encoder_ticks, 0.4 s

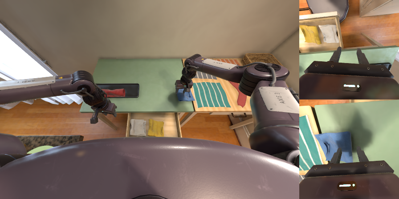R joints 79 31 -107 62 -66 2 121, 563 -241 850, -1 -1 -100, -5 100 -1, 48. L joints 92 63 -114 126 -71 -12 142, 344 238 932, 0 0 -100, 17 99 0, 50. Torso joints 812. Base. Head 0 60. Camera 123 1 1505, 49 0 -87, 0 -100 0
2945,2395,827,2757,1299,2068,3423,48,3095,2759,752,3486,1237,1907,3662,50,812,0,0,2048,2048,2733

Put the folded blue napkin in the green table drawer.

2937,2358,820,2678,1306,2087,3389,48,3095,2760,752,3487,1237,1908,3662,50,812,0,0,2048,2048,2732
